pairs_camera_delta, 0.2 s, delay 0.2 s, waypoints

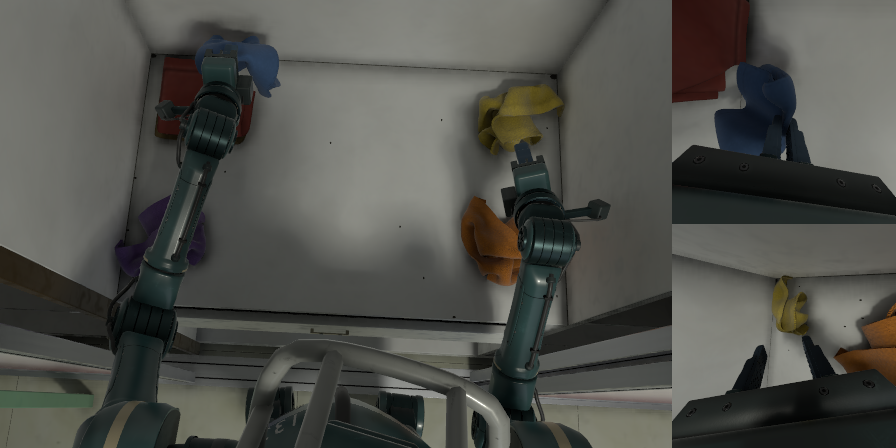R 303 -94 1042, 10 -56 82, 30 80 52, 50. L -172 -276 1065, 3 -71 70, 4 -70 -71, 8. Base. Camera 1916, 1 -27 -96

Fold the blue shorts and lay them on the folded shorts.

R: position x=+0 y=+0 z=+0 | L: position x=-43 y=-17 z=+7 rotation rx=+0.0 ry=-0.6 rz=-0.3 grip=-3 | base forward=+0 left=+0 turn_left=+0.0
